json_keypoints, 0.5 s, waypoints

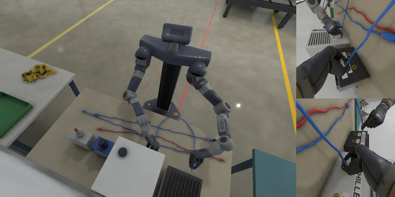R 679 99 58, 71 0 -70, -1 100 0, 3, tips 15 34 124, 16 60 125, 7 45 63, -10 43 56, -22 42 51. L 657 364 104, 74 0 -67, -1 100 0, 3, tips 15 -35 124, 16 -60 127, 6 -45 62, -10 -43 56, -22 -42 51. Base. Camera 945 148 1058, -55 -19 -81, -37 93 4
{"right": {"points": [593.4, 98.8, 141.9, 678.9, 87.8, 57.7, 678.8, 110.7, 57.7], "thumb": [14.7, 34.4, 123.8], "index": [16.1, 59.8, 124.9], "middle": [6.7, 44.7, 62.8], "ring": [-10.0, 43.1, 56.0], "little": [-22.1, 42.2, 50.8]}, "left": {"points": [567.7, 363.5, 184.4, 657.0, 375.5, 104.2, 657.2, 352.3, 104.3], "thumb": [15.5, -34.6, 124.1], "index": [16.2, -60.3, 126.5], "middle": [6.5, -45.2, 62.0], "ring": [-10.0, -43.0, 55.8], "little": [-21.8, -41.7, 50.6]}, "base": [0.0, 0.0, 0.000]}

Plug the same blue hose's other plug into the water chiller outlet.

{"right": {"points": [601.7, 99.2, 141.7, 687.3, 89.6, 57.6, 687.2, 109.6, 57.6], "thumb": [17.7, 46.4, 119.8], "index": [17.7, 48.4, 120.9], "middle": [6.7, 44.8, 62.7], "ring": [-10.0, 43.3, 55.8], "little": [-21.8, 42.3, 50.9]}, "left": {"points": [567.8, 363.4, 184.5, 657.0, 373.8, 104.3, 657.2, 353.8, 104.3], "thumb": [16.6, -50.1, 118.5], "index": [18.3, -44.4, 121.4], "ring": [-10.4, -42.6, 55.8], "little": [-21.3, -41.3, 50.9]}, "base": [0.1, 0.0, 0.000]}
